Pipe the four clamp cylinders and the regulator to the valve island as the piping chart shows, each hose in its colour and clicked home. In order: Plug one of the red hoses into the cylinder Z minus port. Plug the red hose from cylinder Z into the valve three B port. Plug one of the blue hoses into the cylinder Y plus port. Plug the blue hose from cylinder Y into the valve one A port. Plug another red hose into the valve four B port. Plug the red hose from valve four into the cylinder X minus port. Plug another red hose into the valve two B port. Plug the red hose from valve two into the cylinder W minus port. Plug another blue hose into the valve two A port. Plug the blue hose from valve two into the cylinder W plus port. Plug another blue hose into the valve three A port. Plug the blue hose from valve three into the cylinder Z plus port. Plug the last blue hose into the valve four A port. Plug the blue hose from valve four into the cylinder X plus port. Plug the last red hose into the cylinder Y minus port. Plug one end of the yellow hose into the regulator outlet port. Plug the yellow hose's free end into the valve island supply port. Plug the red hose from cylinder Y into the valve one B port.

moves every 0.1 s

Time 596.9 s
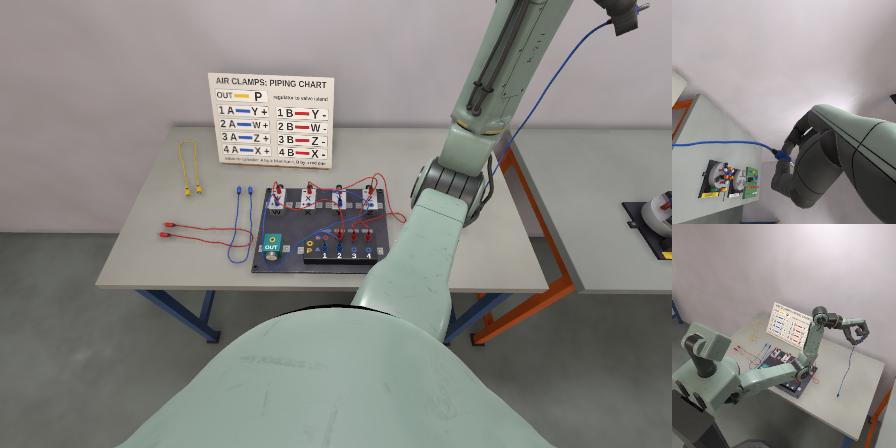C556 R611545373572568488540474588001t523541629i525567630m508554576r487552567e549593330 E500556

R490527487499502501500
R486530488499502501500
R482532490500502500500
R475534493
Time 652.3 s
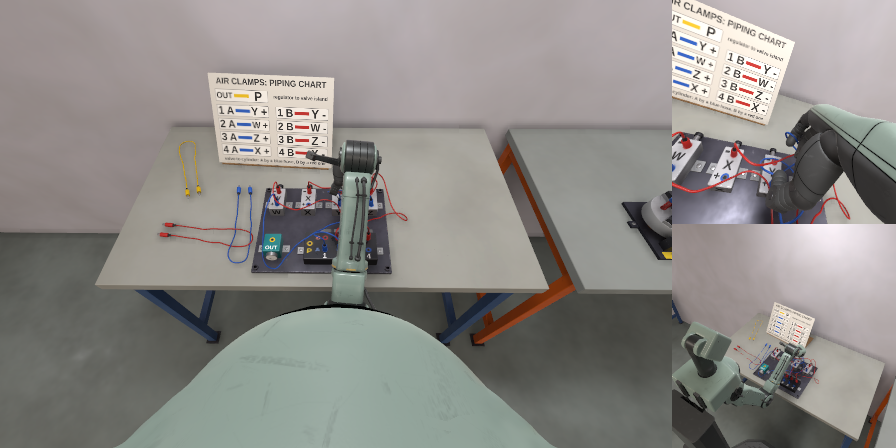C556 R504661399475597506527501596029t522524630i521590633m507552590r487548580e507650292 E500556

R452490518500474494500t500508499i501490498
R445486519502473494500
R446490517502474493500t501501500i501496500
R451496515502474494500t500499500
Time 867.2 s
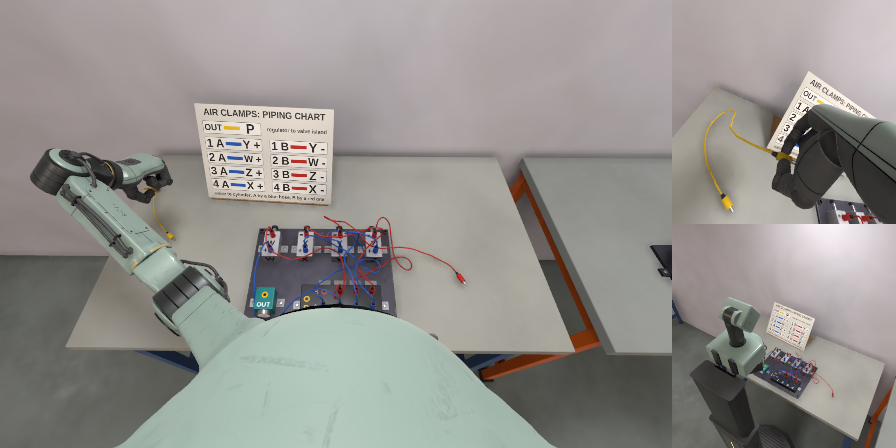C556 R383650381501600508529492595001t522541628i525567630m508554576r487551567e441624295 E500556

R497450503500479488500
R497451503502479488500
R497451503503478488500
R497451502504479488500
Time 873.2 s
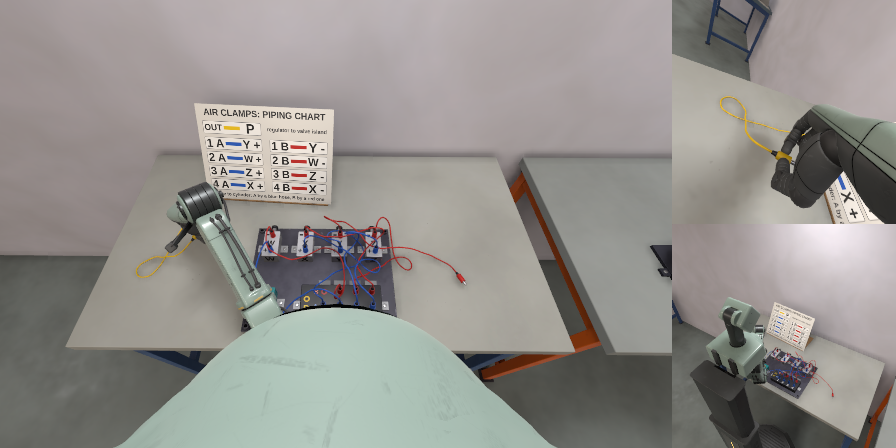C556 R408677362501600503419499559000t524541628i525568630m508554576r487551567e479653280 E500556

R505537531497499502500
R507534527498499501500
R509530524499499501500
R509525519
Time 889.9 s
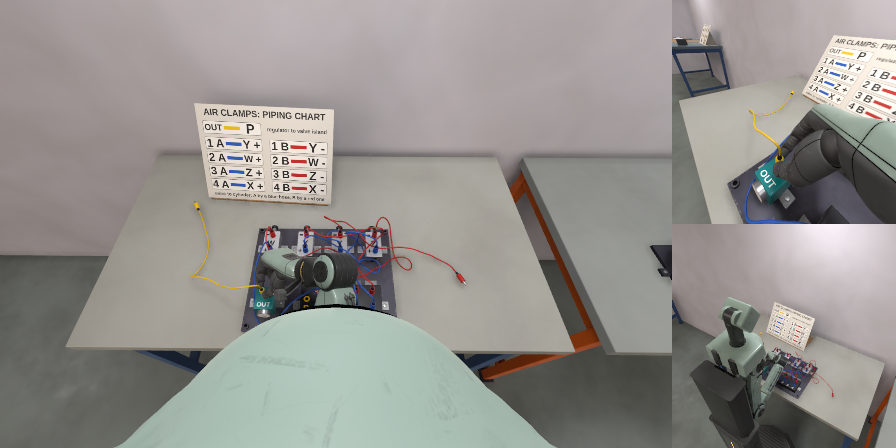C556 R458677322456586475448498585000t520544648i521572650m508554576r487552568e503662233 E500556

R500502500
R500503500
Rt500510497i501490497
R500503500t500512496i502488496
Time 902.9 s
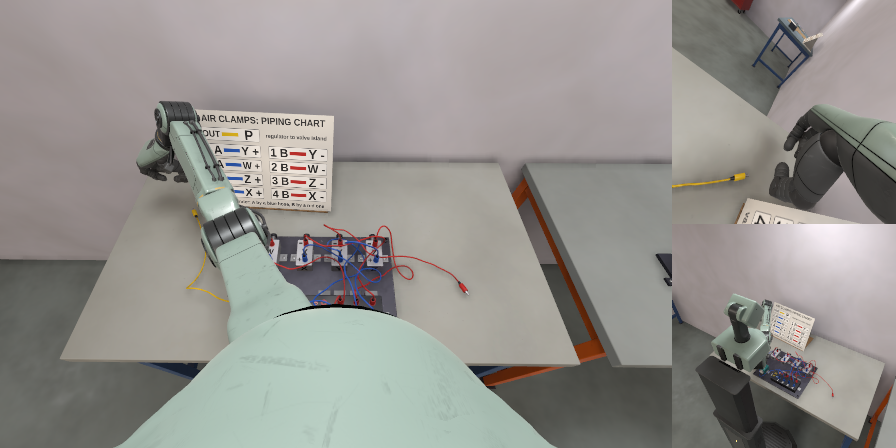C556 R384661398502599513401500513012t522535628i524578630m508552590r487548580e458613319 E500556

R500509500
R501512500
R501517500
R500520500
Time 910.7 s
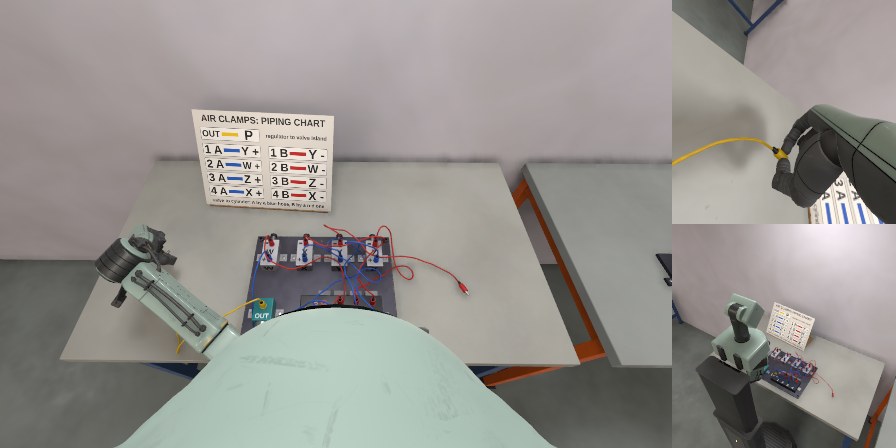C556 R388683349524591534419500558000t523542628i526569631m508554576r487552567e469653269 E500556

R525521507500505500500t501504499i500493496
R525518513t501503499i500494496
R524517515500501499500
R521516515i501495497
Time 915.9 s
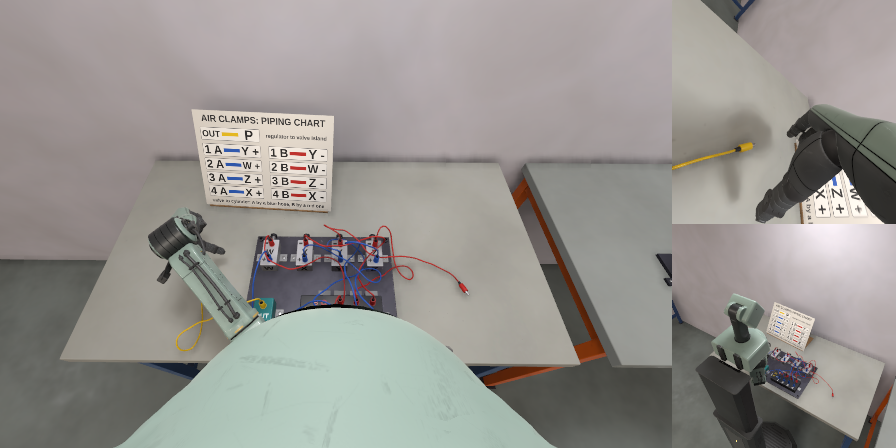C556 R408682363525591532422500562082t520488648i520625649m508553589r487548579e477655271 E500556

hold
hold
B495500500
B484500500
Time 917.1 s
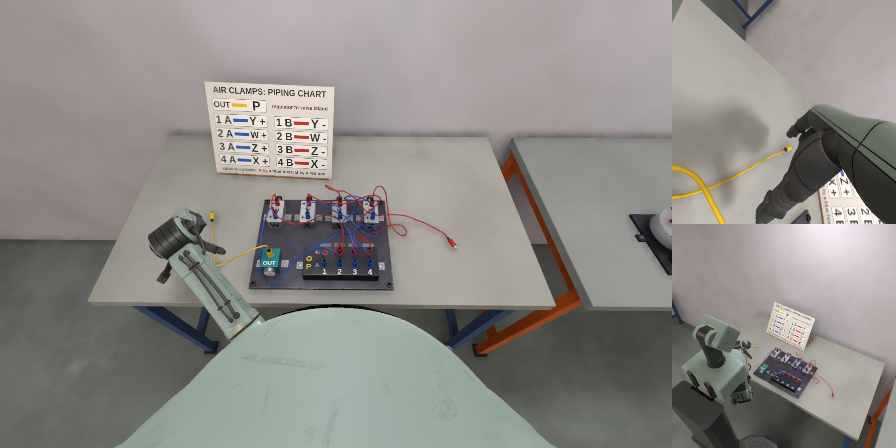C556 R408682364525591533422499562082t520487647i520623649m508553589r487548579e477655273 E500556

hold
hold
hold
hold
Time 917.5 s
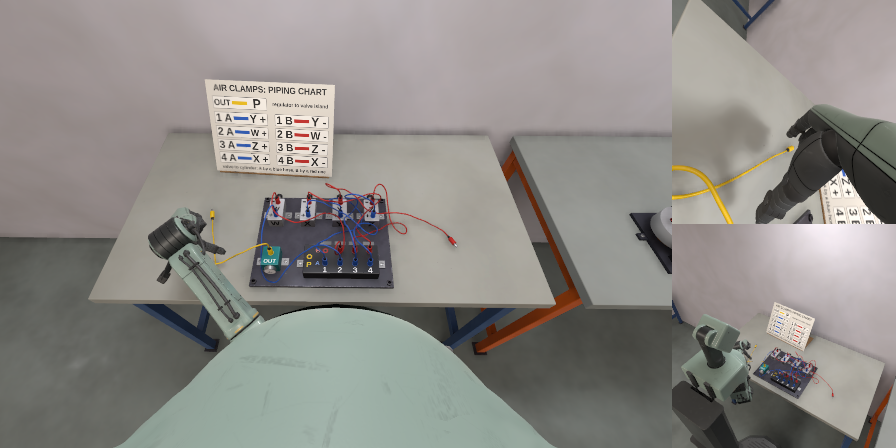C556 R408683363525591532422500562082t520487647i520623649m508553589r487548579e477655270 E500556

hold
hold
hold
hold
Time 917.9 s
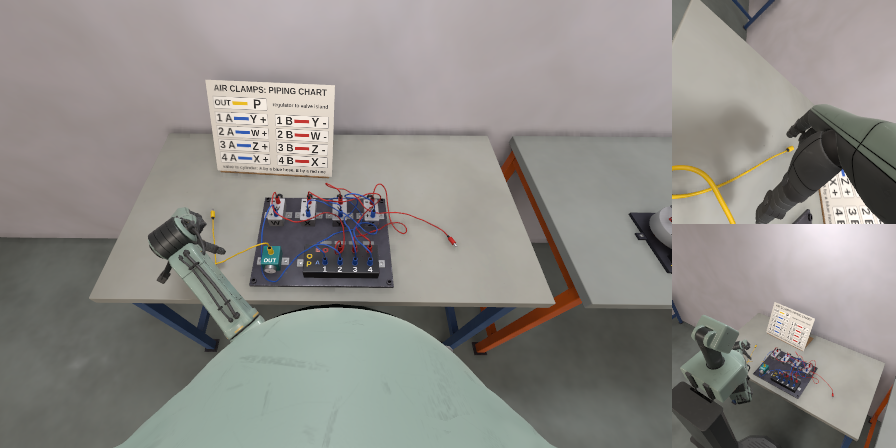C556 R408682363525591532422500562082t520487647i520623649m508553589r487548579e477655271 E500556

hold
hold
hold
R500499503500498500500t500507502i500498501
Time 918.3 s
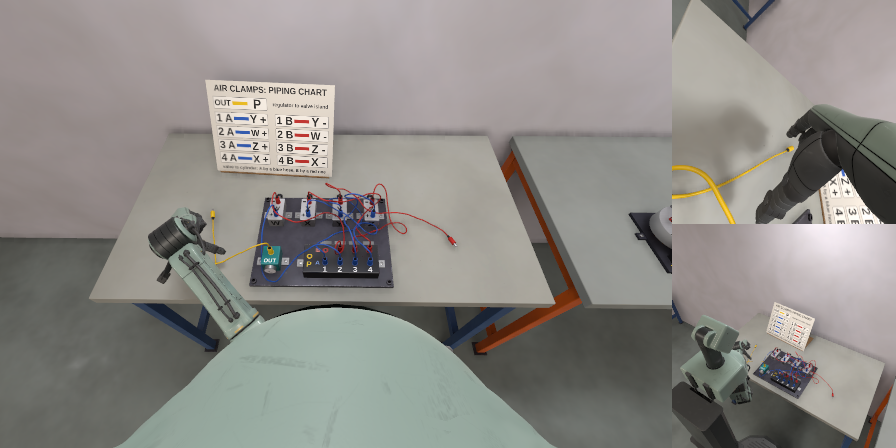C556 R408682363525591532422500562082t520487647i520623649m508553589r487548579e477655271 E500556

R499499507500495501500t500510501i500494501
R498498512499490501500t500513501i500491501
R498496516498486501500t500512500i500490500
R496494524497483502500t499510500i499490500
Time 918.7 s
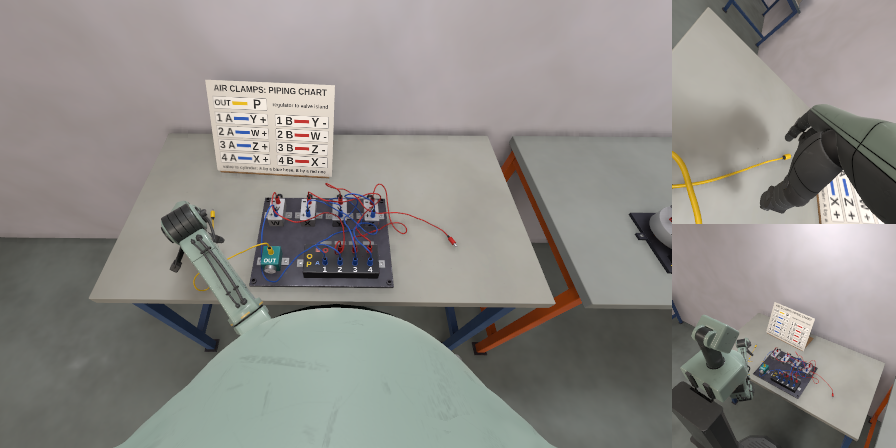C556 R407681369518592534412500547061t520502649i520612650m508553589r487548579e477654275 E500556

R495492531497480502500t499510500i499490500
R495492536497478502500t500511500i500490500
R494493538497477503500t500511500i500490500
R494494536497479503500t500510500i500490500
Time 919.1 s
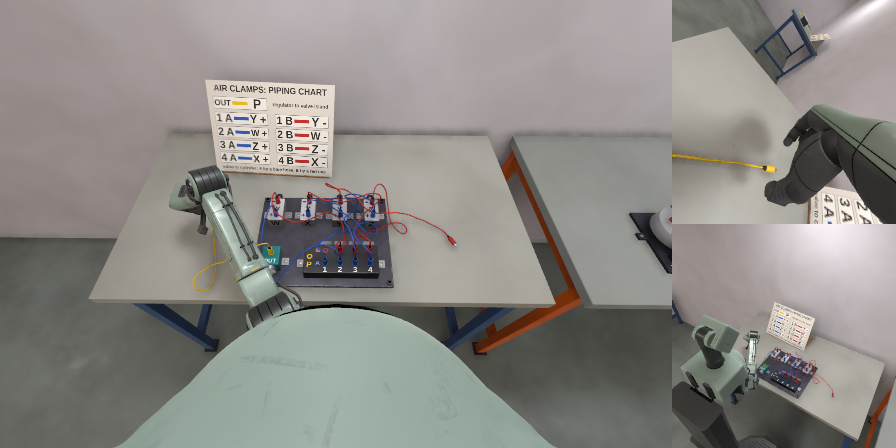C556 R403678385504594534401499515042t519515649i520599650m508553589r487548579e474646291 E500556

R495495533497481502500t500509500i500490500
R496496526498484501500t500509500i500489500
R497497519499488501500t500509500i500489500
R498498513499493501500t500509500i501489500
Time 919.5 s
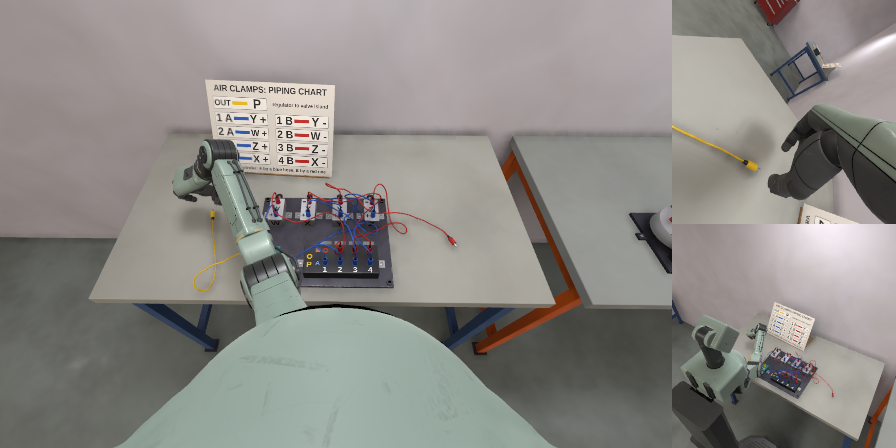C556 R401677396496595531400498494025t519525649i520586650m508553589r487548579e472634307 E500556

R499498507499496501500t500510500i500494500
R500499503t501509500i501493500
R500499501500499500500t500504500i500495500
Ri500497499
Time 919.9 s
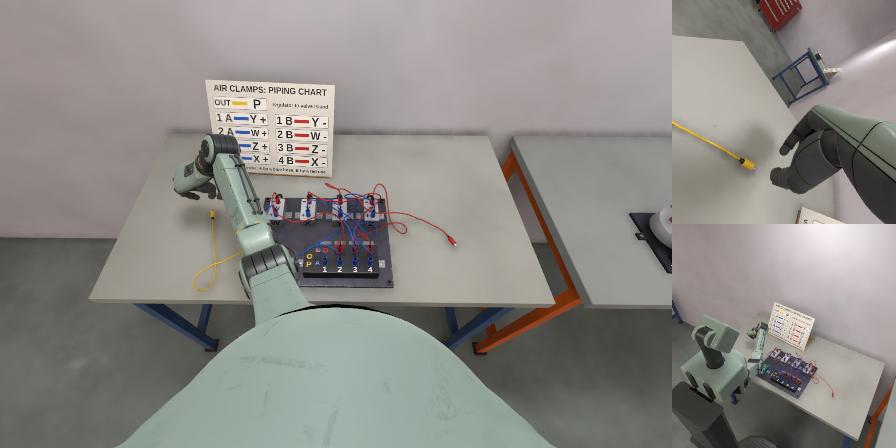C556 R401676397494595530400497490012t519534649i520578650m508553589r487548579e471631311 E500556

R500500500t500505498i501493498m500500499r500500499
Rt500502500i500499500m500500501r500500501
Rt500501500
Rr500500501
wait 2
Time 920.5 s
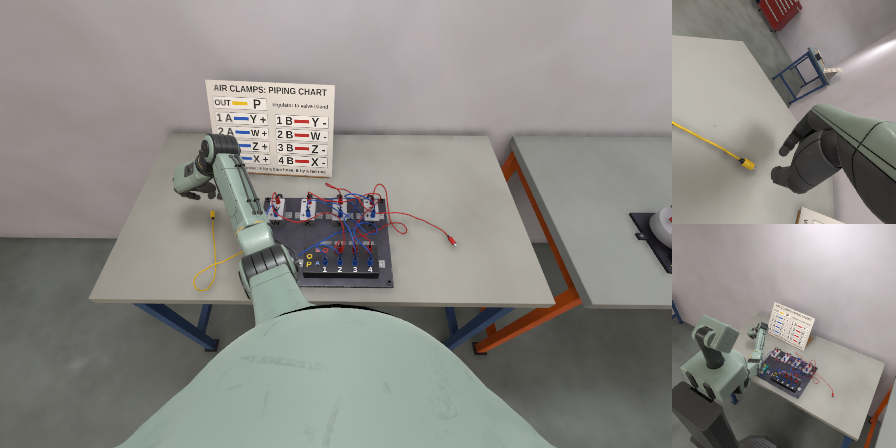C556 R401676397495595530400497491010t519536649i521577650m508553590r487548580e471631311 E500556

R500503499503500500500
R500506497507500501500
R501510494512501501500
R501514492517501501500
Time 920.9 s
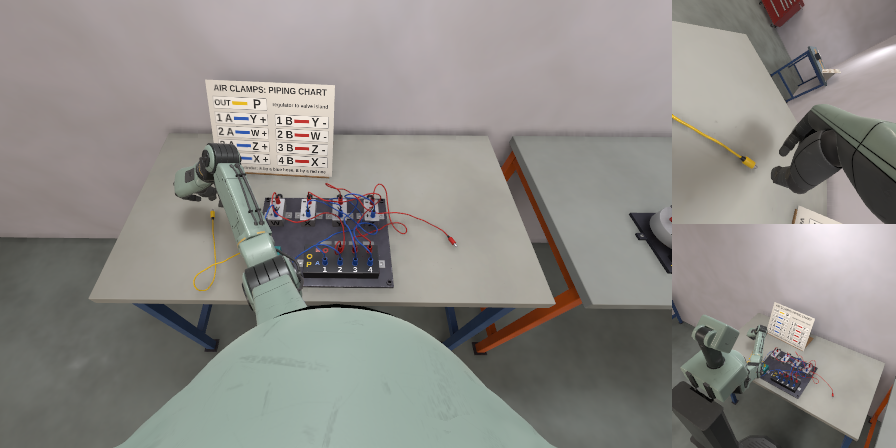C556 R401679396494591540400497491010t519536649i521577650m508553590r487548580e473637304 E500556

R501518490522500502500
R502521490524500503500
R502523490524501502500
R501522491523501502500
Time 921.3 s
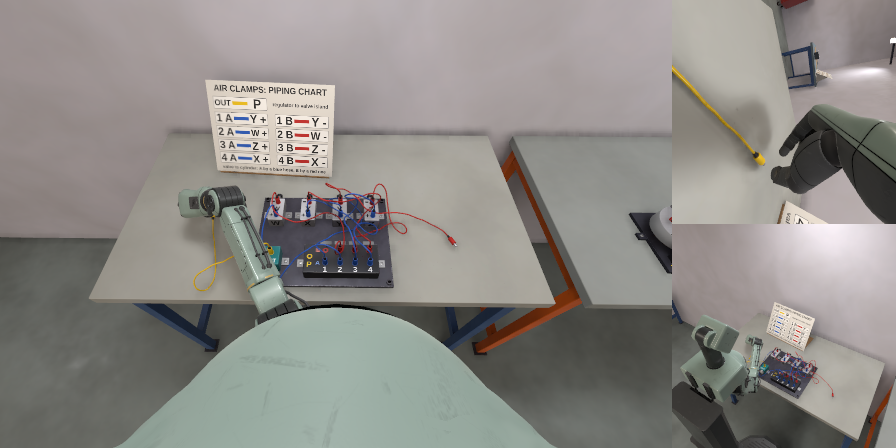C556 R402686394492575565400497491010t519536649i521577650m508553590r487548580e479650287 E500556

R501521493520500502500
R501520494516500501500
R501517497511500501500
R500513498507500501500
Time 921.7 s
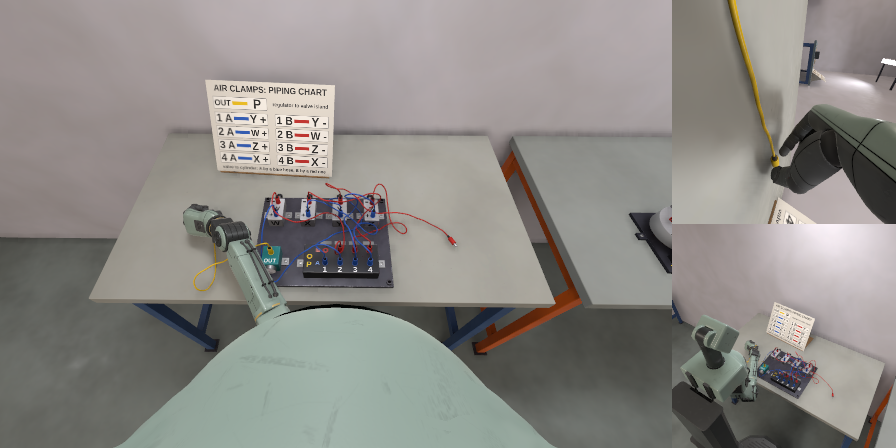C556 R402694392491554584400497491010t519536649i521577650m508553590r487548580e483655277 E500556

R500509499505500500500
R500506499
R501504500
hold
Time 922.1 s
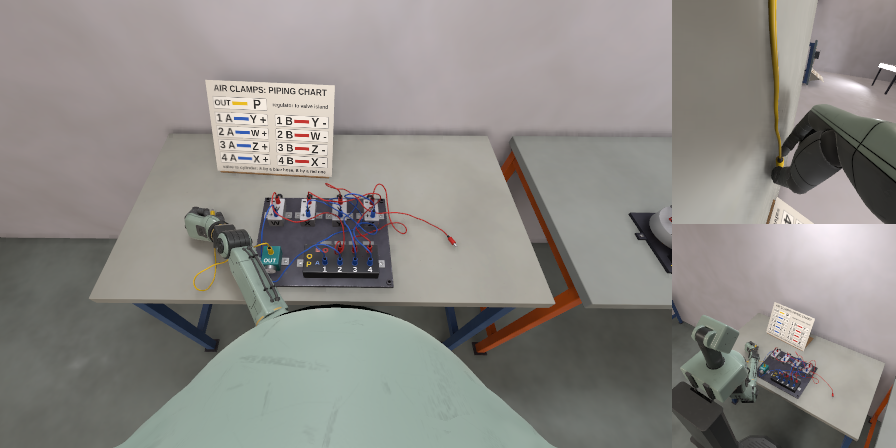C556 R402696392491549586400497491010t519536649i521577650m508553590r487548580e483655276 E500556

hold
Rt501502500i500497500
Rt501505500i501494500
hold
Rt501505500i501492499
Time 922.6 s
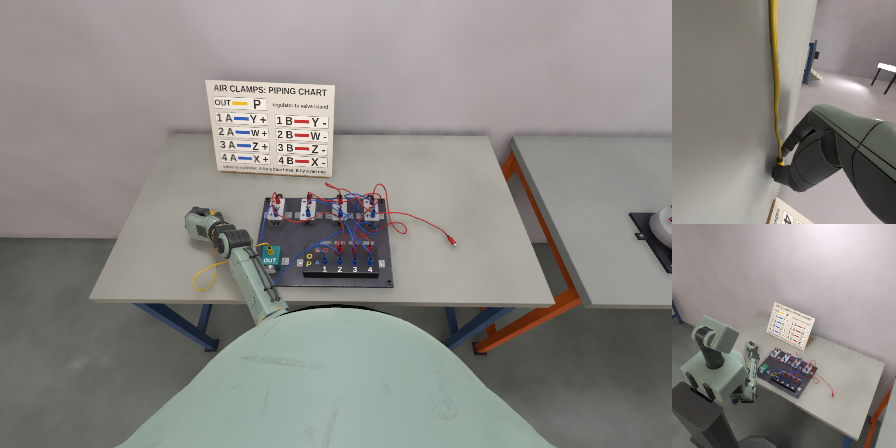C556 R402696392490549586400497491007t519538649i521576651m508553590r487548580e483655276 E500556

Rt500504500i501491499
Rt500504500
Rt501500500i501495499
Rt501507498i502490497m500500498r500500498
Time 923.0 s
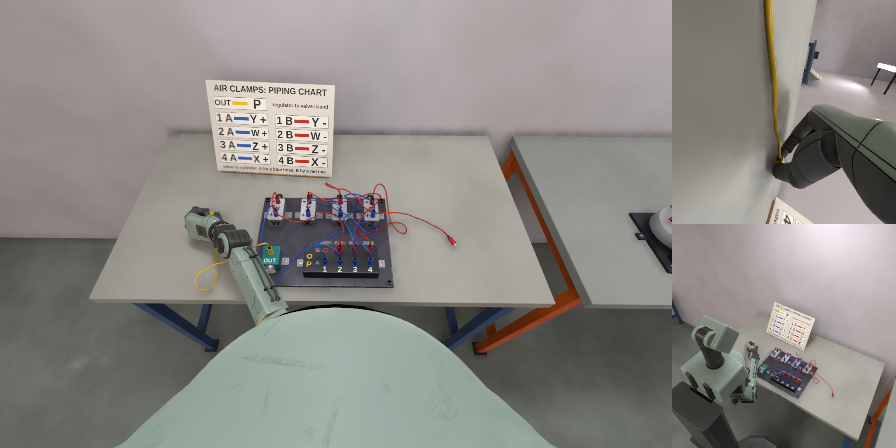C556 R402696392490549586400497491002t519542649i521573651m508553590r487548580e483655276 E500556

Rt502514495i503482494m500499496r500500496
Rt502520493i504477491
Rm500500496r500500496
Ri504477491m500500496r500500497
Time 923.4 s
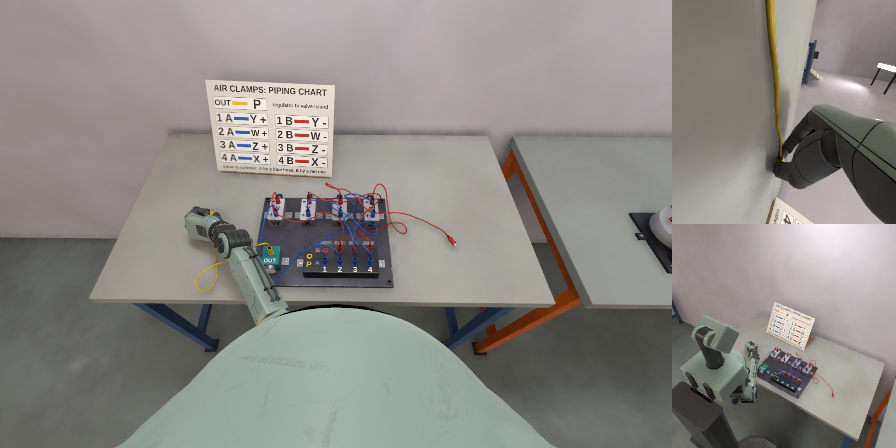C556 R402696392490549587400497491000t520544648i521571651m508552586r487548577e483655276 E500556

R501503499m500500496r500500497
R501500499m500500496r500500497
R501495500m500500496r500501497
R500486500500500500500t501516495i503481493m500500496r500501497
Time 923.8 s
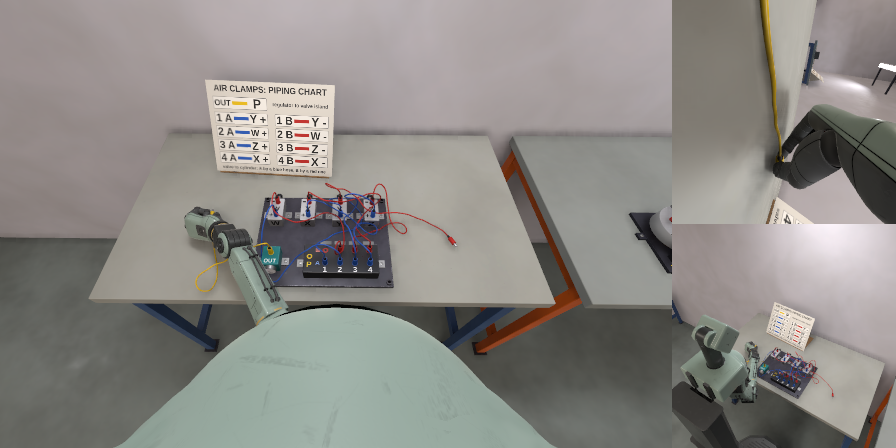C556 R402695391491550586400498491000t520544648i521570651m508552581r487549572e484655275 E500556

R500479500t501510497i502487496m500500496r500501497
R500482500t501508498i502489497r500501497
R500488501m500501498
R500494501r500501498
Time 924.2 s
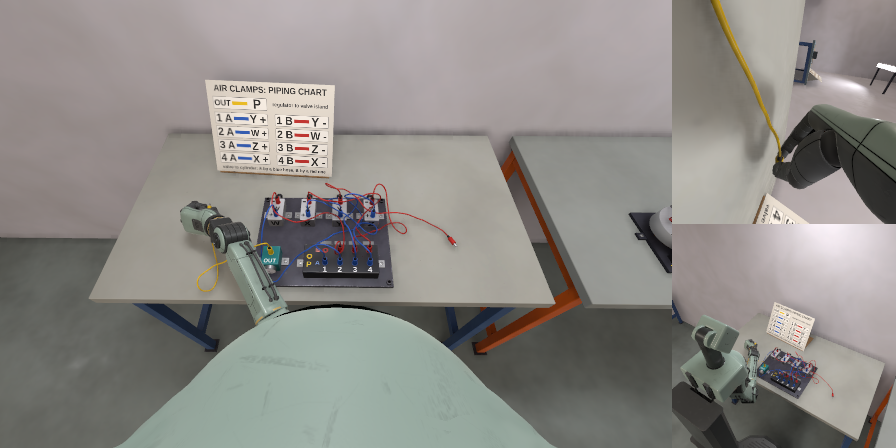C556 R402689392490550586400497490000t520543648i521571651m508553577r487550569e484655275 E500556

R500498500m500501499r500502499
hold
hold
hold
R500498500499500500500
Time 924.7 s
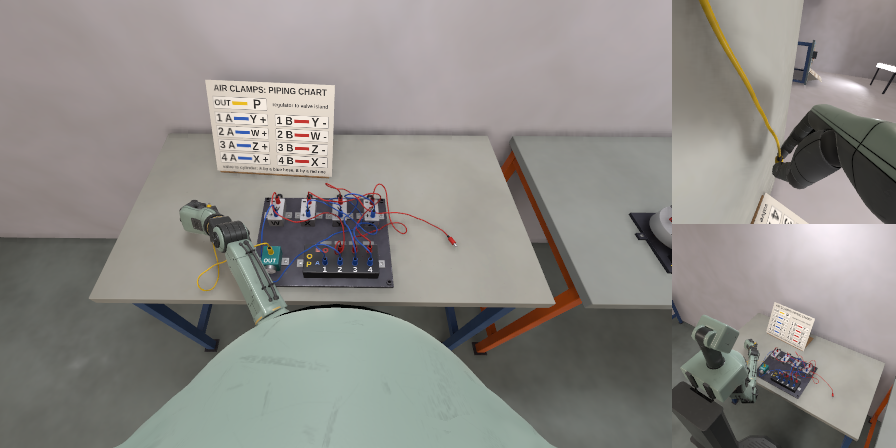C556 R402687392491550586400497491000t520543649i522570651m508554576r487552567e484655275 E500556

R500495500499501500500
R500490501499501500500
R500487500497501500500
R501484500496502500500
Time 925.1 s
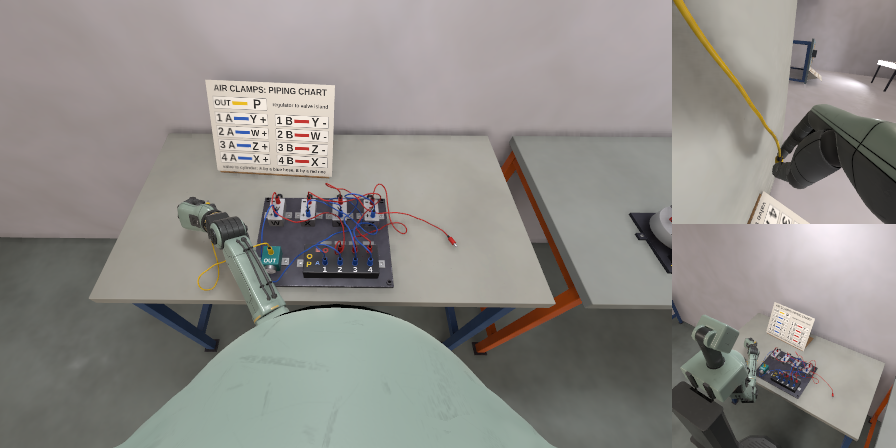C556 R402684392491551585400497492000t520543649i522570651m508554576r487552567e483655276 E500556

R501480500496502500500
R502477499495503500500
R504475498493504500500
R505474497492506500500t501510497i502488496
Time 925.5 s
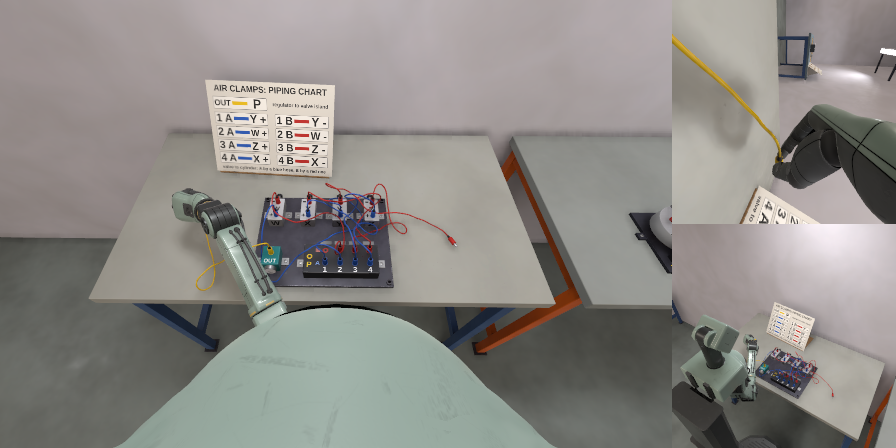C556 R403674391495559581400497497000t520543649i522570651m508554576r487552567e482654278 E500556

R507474497491507500500t501512496i502486495
R510476496489509500500t501514495i502484494
R512477495488510501500t501517495i502482494
R514478493488512501500t502519494i504481493
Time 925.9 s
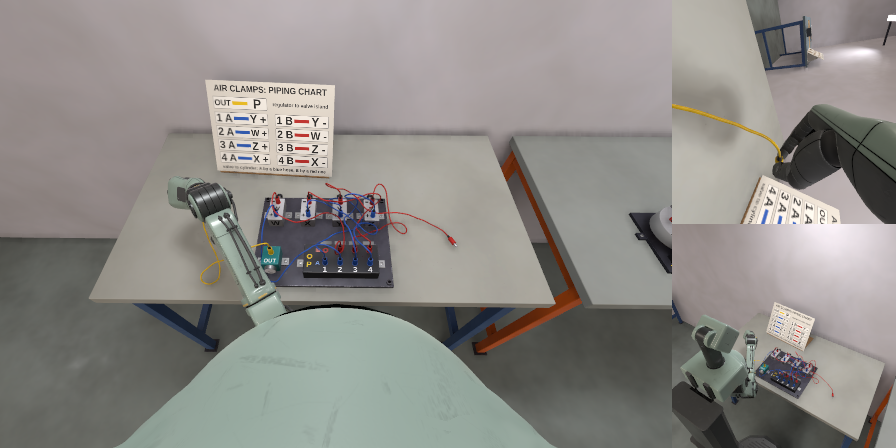C556 R408664388504571571401496510000t520543648i521570651m508554576r487552567e480652281 E500556

R516480491487513502500t502520493i504479492
R517482491486513503500
R519484491486514503500
R521486491486515504500
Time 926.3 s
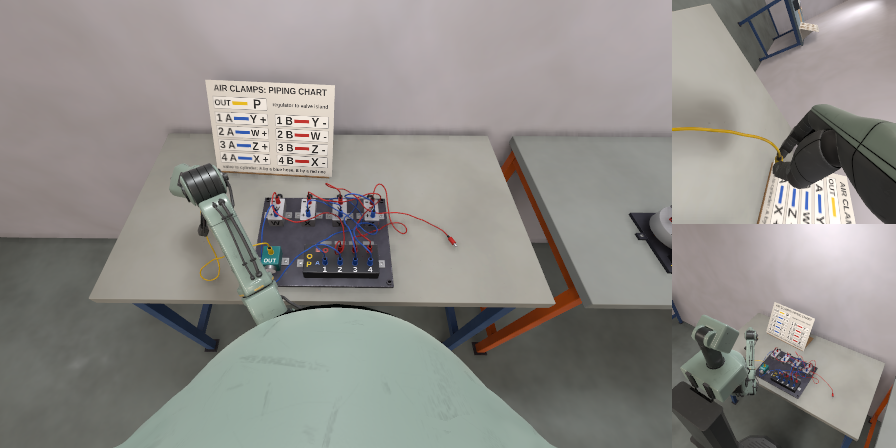C556 R416656383513584553405496531000t520544648i523570651m508554576r487552567e478650285 E500556

R522487491486514504500
R523489490486514505500
R524490490486515506500
R525492490487514507500
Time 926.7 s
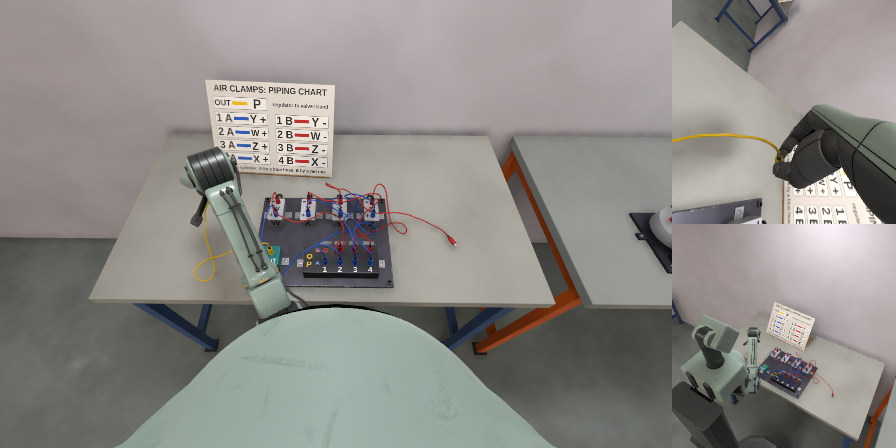C556 R425652379515593534413496549000t520544648i523570651m508554576r487552567e479649288 E500556

R526494490488514507500
R527496489488515508500
R527496489488515509500
R528497489489514509500
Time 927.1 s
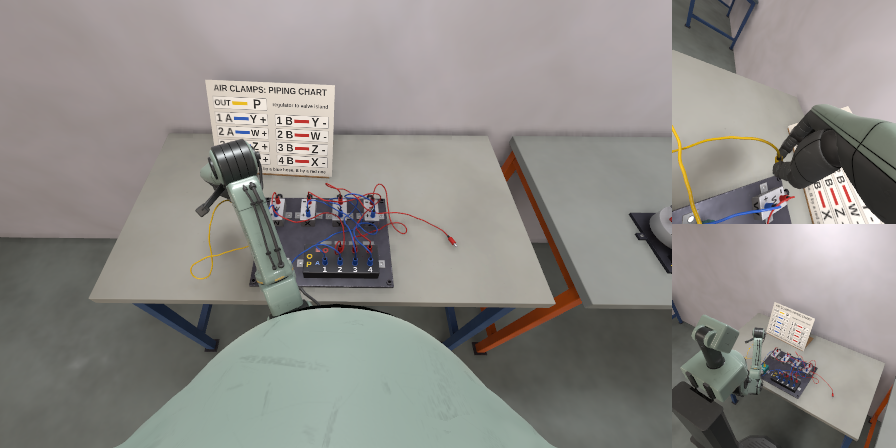C556 R436649373508599514427497568000t520544648i523570651m508554576r487552567e484650289 E500556

R529498489490514509500
R530498489491514510500
R530499488491514510500
R531500487492514510500
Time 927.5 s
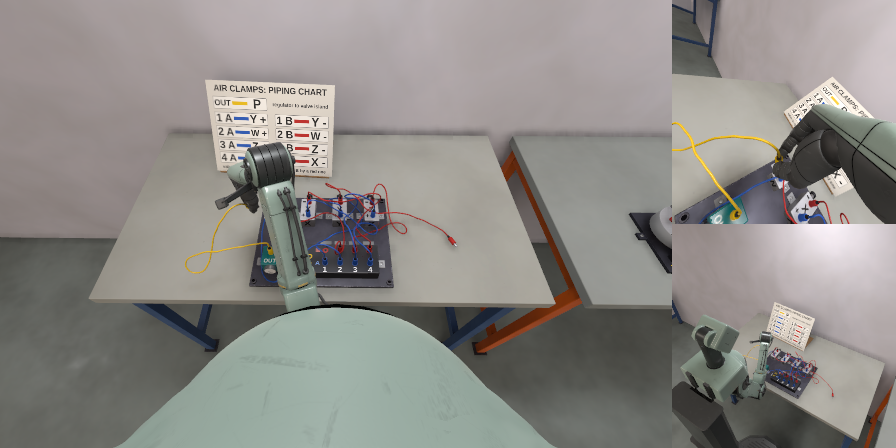C556 R449648367494600499444497583000t520544648i523570651m508554576r487552567e492653286 E500556

R532501487493514510500
R533502487494514510500
R533503486494514510500t503519493
R533504486495514510500
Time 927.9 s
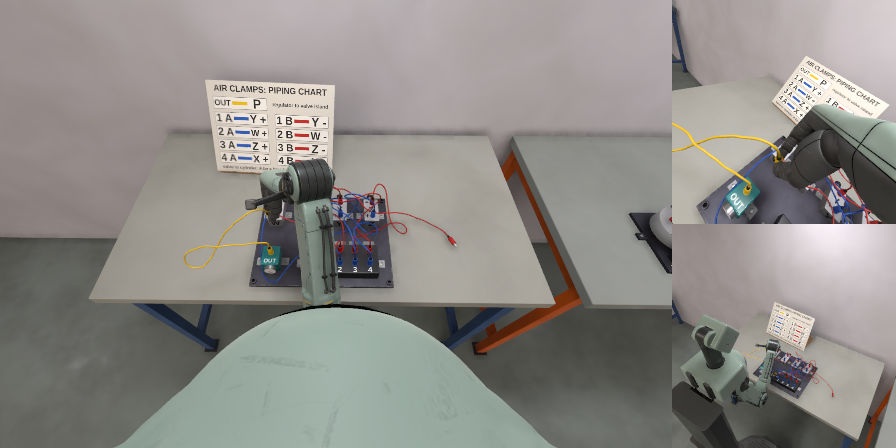C556 R463649361477597492464498593000t520544648i523570651m508554576r487552567e500656278 E500556

R533505487496513510500
R532507488496512509500
R531508489497511507500t503516495i502481493
R529509490497509506500t503514495i502483494
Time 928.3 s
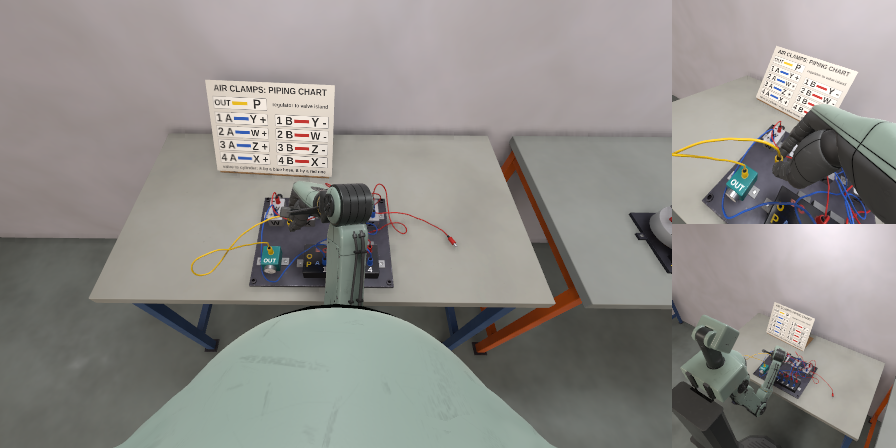C556 R478651355459591494485500599000t520544648i522570651m508554576r487552567e505660267 E500556

R526509492497508505500t502512496i501485495
R522509494498506504500t502515495i502484494
R518509495498504503500t501513496i501486495
R514507497499503502500t501511497i502488496
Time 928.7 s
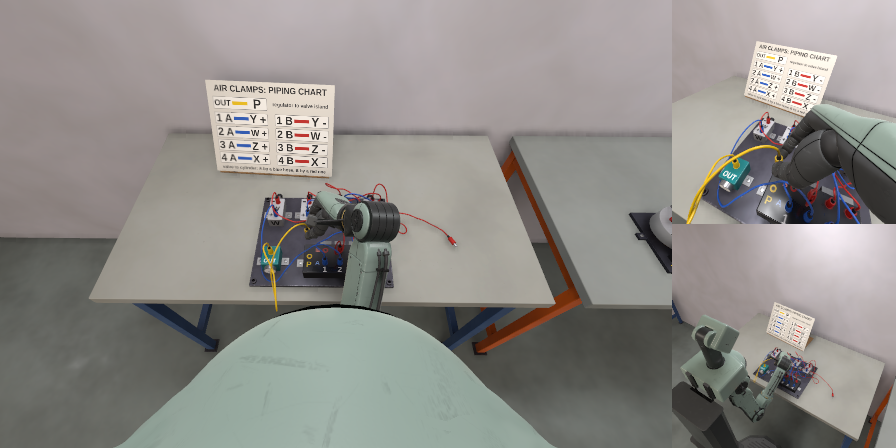C556 R488655352452588495495503600000t521543648i521570651m508554576r487552567e507661260 E500556

R511506498499503501500t501509498i502490497
R508505498
R505503499499501500500
Rt500510497i501490497
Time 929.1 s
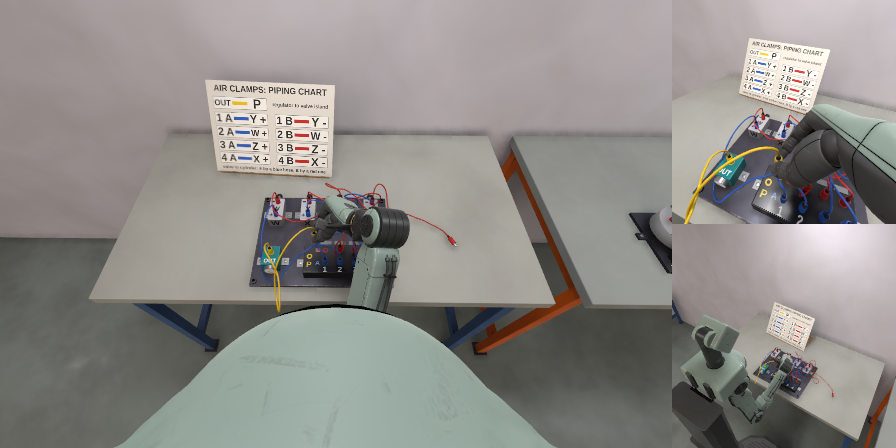C556 R492657351451587495498504600000t521542649i522570651m508554576r487552567e507661258 E500556

hold
hold
hold
hold
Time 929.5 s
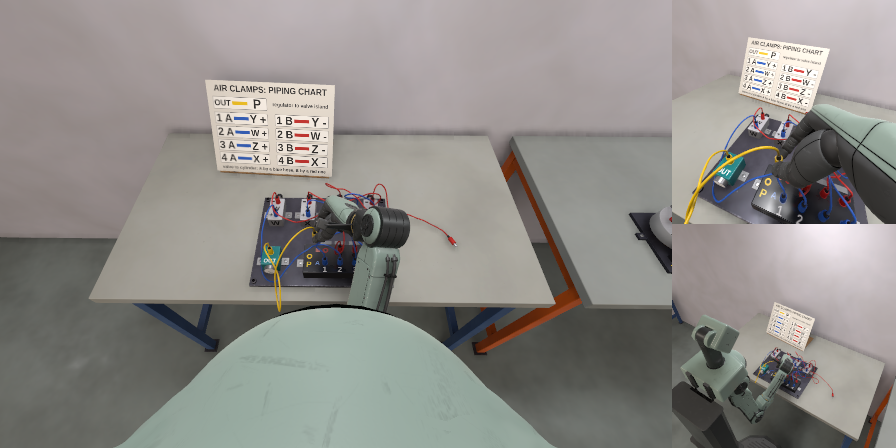C556 R492657351451587495498504600000t521543649i521570651m508554576r487552567e507661258 E500556

hold
hold
hold
hold
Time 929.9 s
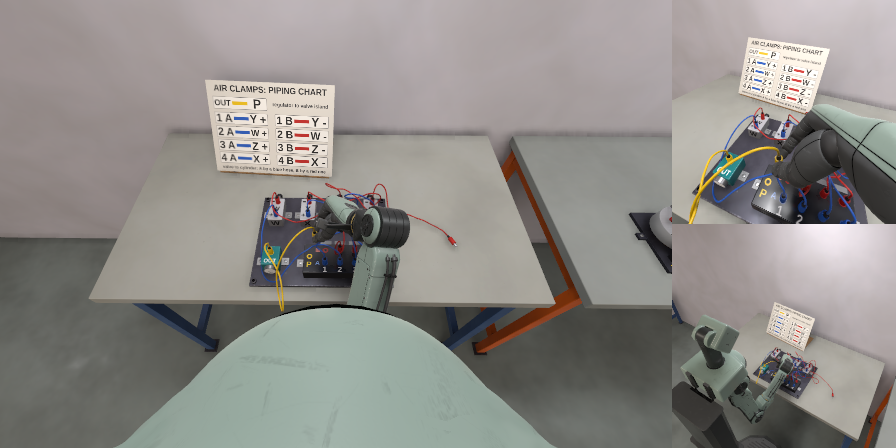C556 R492657351451587495498504600000t521543649i521570651m508554576r487552567e507661258 E500556

hold
hold
hold
hold
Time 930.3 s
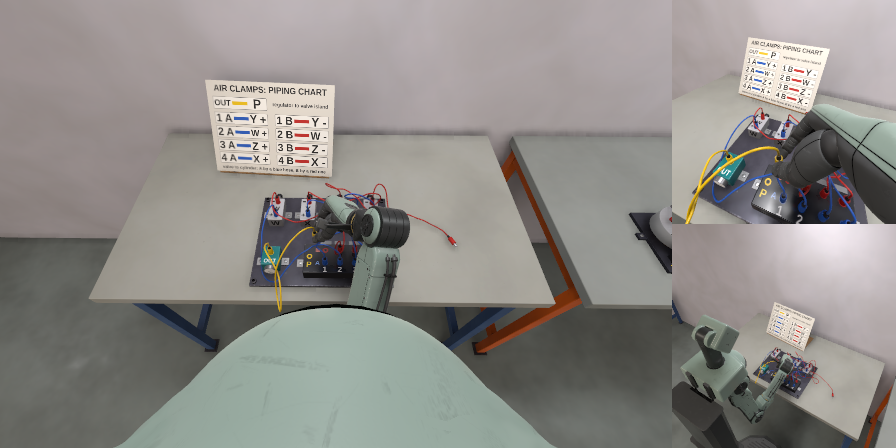C556 R492657351451587495498504600000t521543649i521570651m508554576r487552567e507661258 E500556

hold
hold
Rt499509497
hold
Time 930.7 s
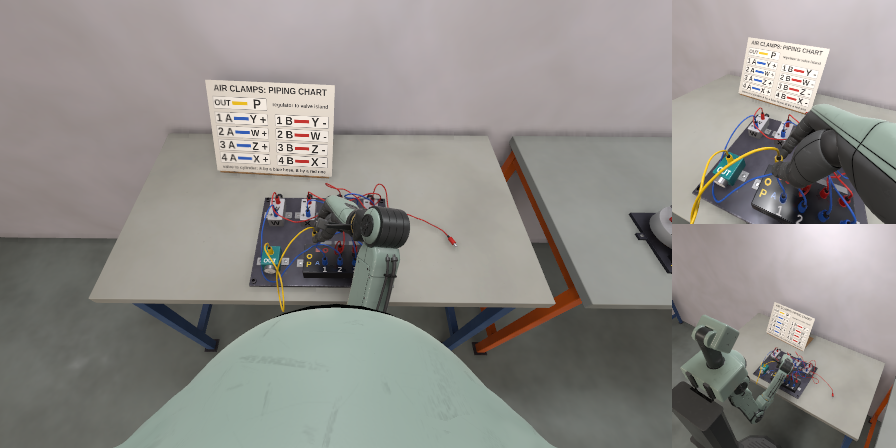C556 R492657351451587495498504600000t521543649i521570651m508554576r487552567e507661258 E500556

hold
hold
hold
hold
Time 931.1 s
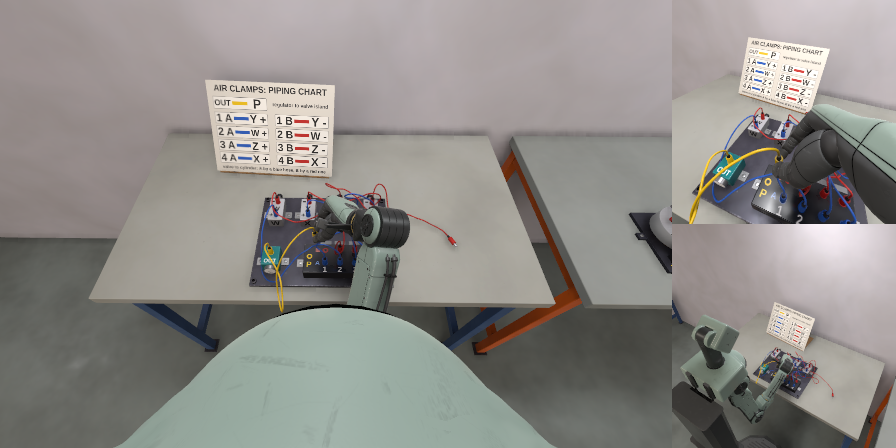C556 R492657351451587495498504600000t520543649i521570651m508554576r487552567e507661258 E500556

hold
hold
R498502502500500501500
R495505505
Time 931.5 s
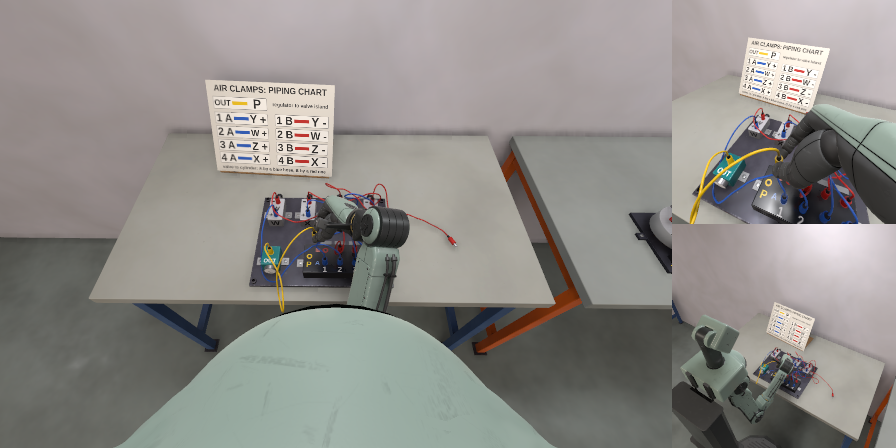C556 R491658352450587495498504600000t520543649i521570651m508554576r487552567e507661258 E500556

R491509508500500502500
R488513510500500503500
R488515510t500510497i502488496
R491516508501500502500t500512496i502486495
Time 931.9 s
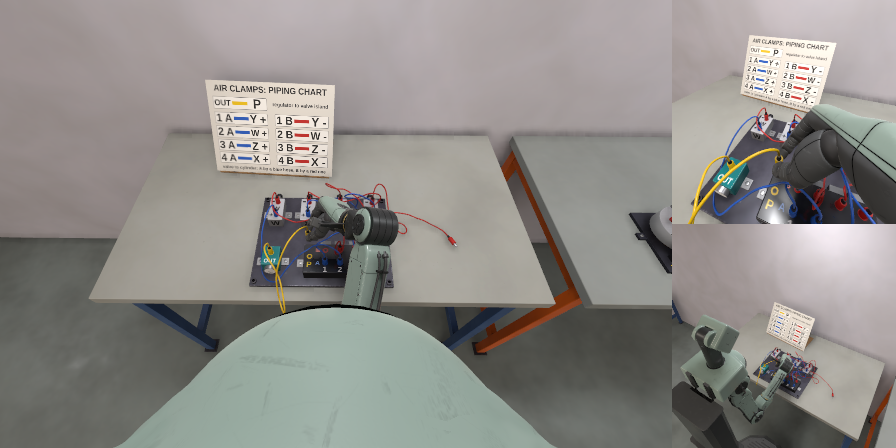C556 R487663355448585495497505600000t520543649i521570651m508554576r487552567e506661257 E500556

R495517504t501515495i503484494
R499518501t501517494i503483494
R500519500t501515495i503485495
R500519500t500509497i501490497
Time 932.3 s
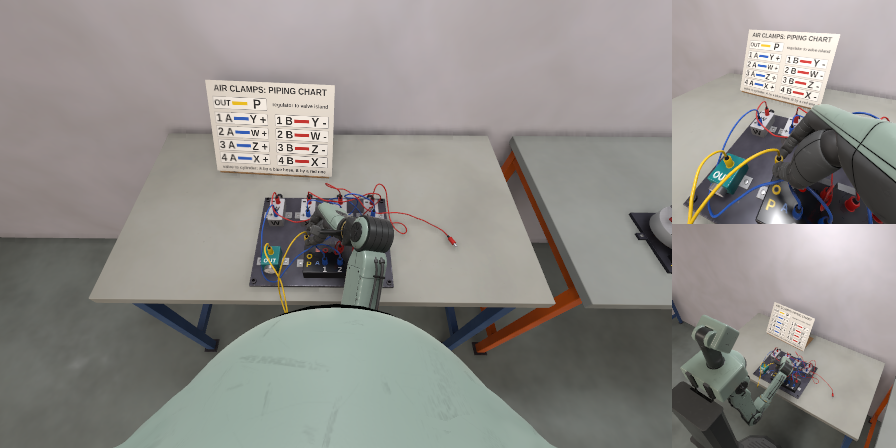C556 R485672357447584495497504600000t520543648i522570651m508554576r487552567e505662254 E500556

R500517499
R501514497t501509498
R501509493
R501505491
